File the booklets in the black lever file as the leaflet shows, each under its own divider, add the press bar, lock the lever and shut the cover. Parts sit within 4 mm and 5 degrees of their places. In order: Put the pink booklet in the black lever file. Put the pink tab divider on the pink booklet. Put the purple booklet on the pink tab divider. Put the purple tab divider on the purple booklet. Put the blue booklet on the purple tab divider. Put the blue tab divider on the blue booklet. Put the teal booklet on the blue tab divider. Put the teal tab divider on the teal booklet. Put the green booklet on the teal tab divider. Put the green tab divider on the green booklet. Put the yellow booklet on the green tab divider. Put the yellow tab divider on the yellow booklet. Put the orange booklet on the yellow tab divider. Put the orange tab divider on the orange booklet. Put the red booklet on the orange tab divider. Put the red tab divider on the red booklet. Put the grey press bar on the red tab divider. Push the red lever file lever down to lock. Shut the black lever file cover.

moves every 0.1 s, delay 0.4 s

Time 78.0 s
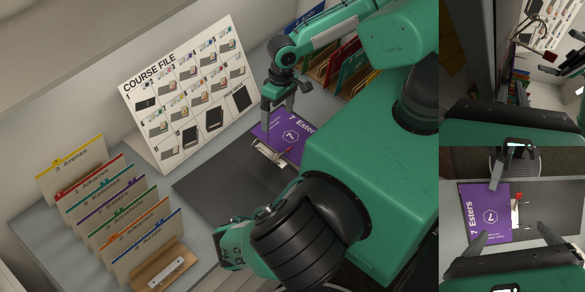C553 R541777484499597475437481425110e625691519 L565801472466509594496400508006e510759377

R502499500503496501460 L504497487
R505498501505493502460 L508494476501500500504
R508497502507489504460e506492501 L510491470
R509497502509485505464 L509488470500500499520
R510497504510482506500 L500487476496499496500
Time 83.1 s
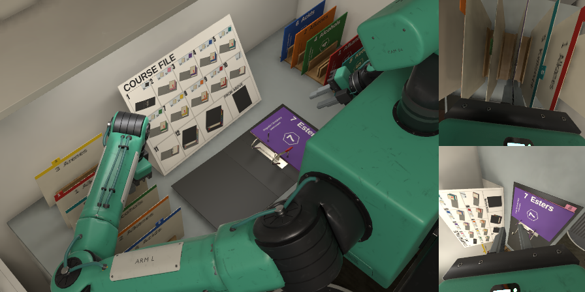C553 R568769495431569521562572469028e680677499 L442774424488599488431500572001e440718338

L499488498
R500499498501499500500 L500470497502500502500
R500498495505497500500 L503451496504500504500
R501497491511495501500 L506440493507500507500e489477489
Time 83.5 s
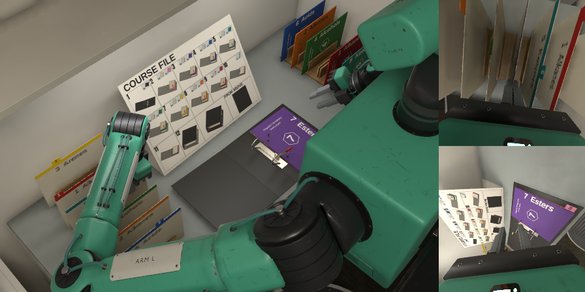C553 R568769495431569521562572469028e680677499 L442774424488599488431500572000e440719338

R500496487517493501500 L510439488512500512500
R500496484521491501500 L515441484515500515500
R499495482524490501500 L523444486515502514500e493480484
R499494482525489501500 L531450493511504510500e490472500
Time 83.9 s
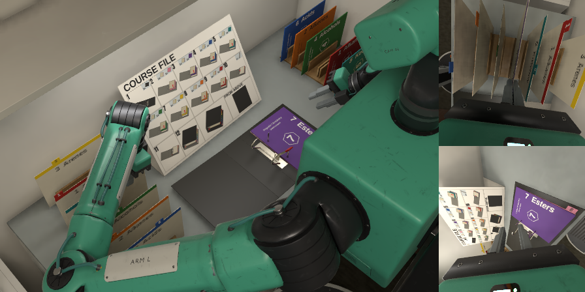C553 R567769494430568522563573474028e680677499 L443761423485598491431496572000e438715337

R498494482525489501500 L542466508501508502500e488464528
R499495482525489501500 L552480522492512495500e489458553
R499496482525489501500e490518504 L556491529488515492500e494454565
R499495482524489501500e493520501 L557496530488517492500e502455565
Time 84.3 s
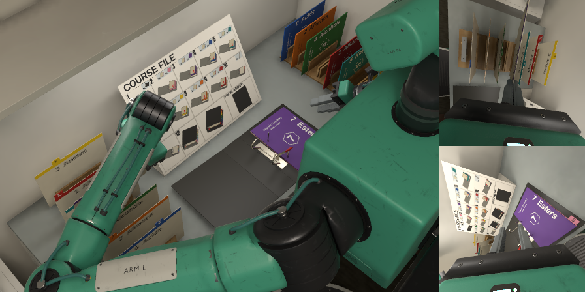C553 R567767487425557534564576512028e676681501 L453735418465593513437467570000e433703329

R500494480524489501500 L557501528490519494500e510473564
R499493478525489501500 L558506528492522496500e517492563
R499495479525489501500 L555513528494523498500e522505559
R498495480525489502500e495519498 L553516529495524499500e526508556
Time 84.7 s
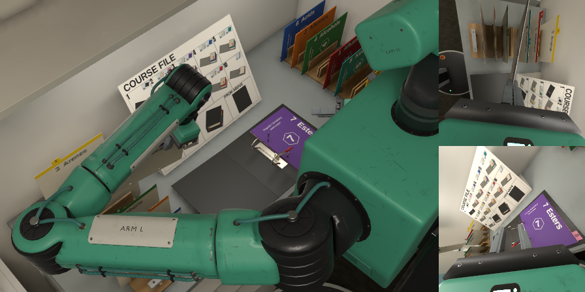C553 R566765480419543539558566548028e672688503 L475730429475597506450482585000e431685353

R498494479525489502500 L554517529496524499500e529510553
R499494478525489501500 L554516529497524499500e532509550
R499494478525489501500 L553516528497524499500e534507547
R498495478524489501500 L553517529497524499500
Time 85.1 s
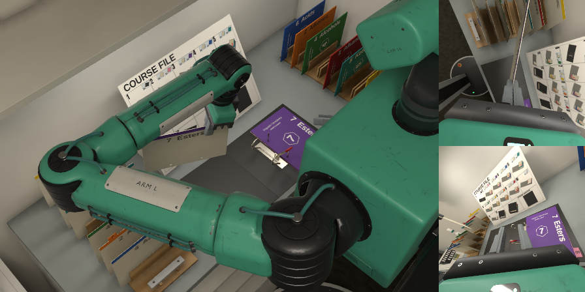C553 R566763471412528539547543577028e669695503 L498735441480598503480493598000e440684379

R494496483520491501500 L551518531497519499500
R490498489515493500500 L546518531498513500500
R483500496508496500500 L536516527500507500500
R479501502 L524511520501503499500
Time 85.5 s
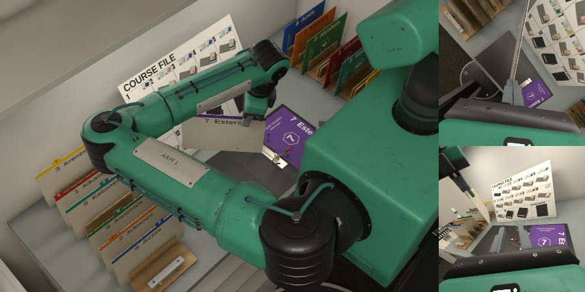C553 R565761463406514532534512593028e666701503 L521742454482598504515498599000e455688399

R484500502 L511505511
R494499499501500500500 L503501503
R500499498
R501500498500500500500
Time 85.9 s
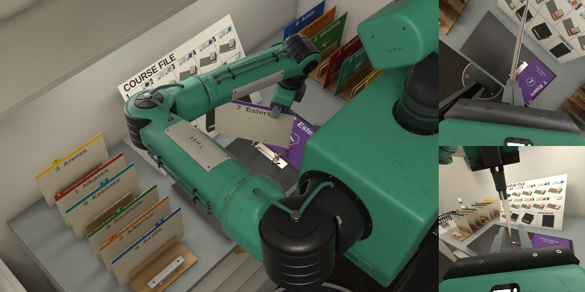C553 R560761461404510528528499596028e663704504 L536749465483598504527501596000e467690410

hold
R500499499
R493500501
R481501504
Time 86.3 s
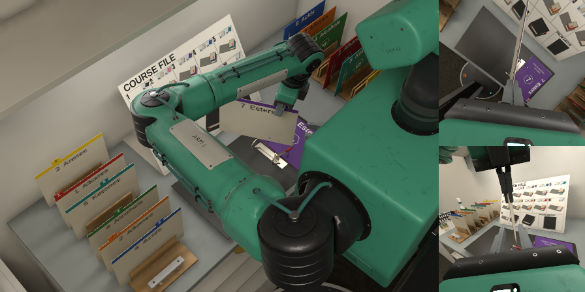C553 R557761461404509528528498596028e661705505 L538750467484599505528500596000e471692412

R473502506500501500490 L500499498
R472502507
R479501505500500500482e483504505
R491500501
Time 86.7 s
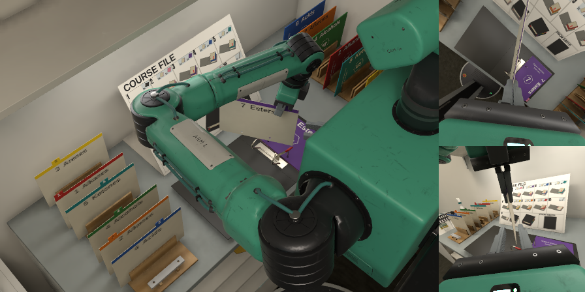C553 R554761463404509528528499596028e659707505 L538750467484599505528500596000e471692412

hold
L503499498500500500500
R499499498500500499500 L502499498
hold
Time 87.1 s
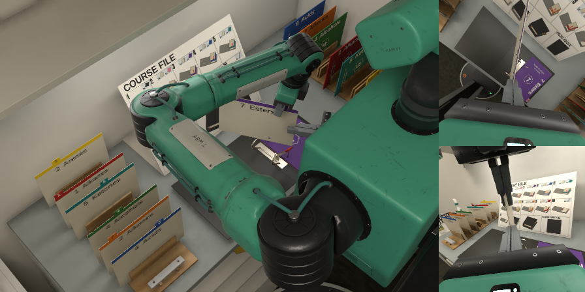C553 R545762465405509528528499596000e652709507 L537750467483598505528500596000e470691412

hold
hold
L502499498500500500530
hold
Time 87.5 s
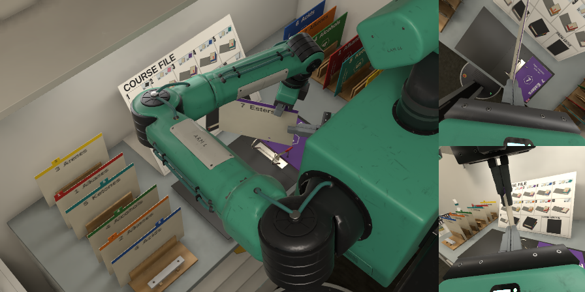C553 R546762465405509529529499596000e652709507 L537750467483598505528500596000e471691412

hold
hold
hold
hold
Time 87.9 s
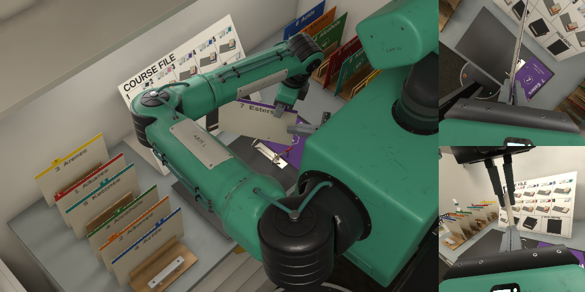C553 R545762465405509528529499596000e652709507 L538750467483598505528500596031e471691412

L500492498500500500540
L500479499500500500540
R504500501498501501500 L500470499501500500540
R510501504493503503500 L500470498501500500540
R517503508488505506500 L500478498500500500536
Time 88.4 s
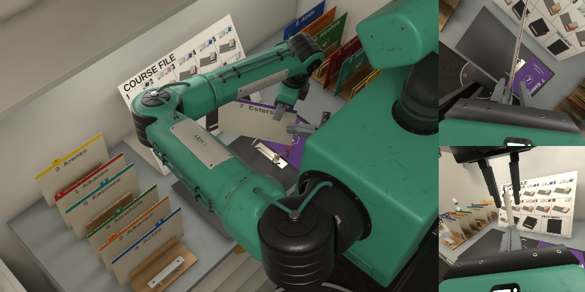C553 R545762465405510528528499596000e652709507 L538749467483598505528500596030e471691412

R523504513483507508500 L500489498
R527506516479508509500
R529507517478509510500
R529508516478509510500e514492496 L501503500500501500500
